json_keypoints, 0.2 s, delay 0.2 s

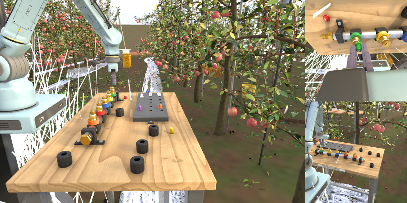R 462 131 970, 0 0 -100, 17 -98 0, 12. Camera 638 -800 1155, 1 95 -30, 100 -1 0
{"arm": {"points": [461.5, 131.5, 1090.0, 459.1, 147.0, 969.9, 464.7, 115.5, 970.0]}}

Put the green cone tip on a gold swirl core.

{"arm": {"points": [447.6, 137.9, 1086.3, 445.5, 151.2, 966.3, 450.1, 124.2, 966.3]}}
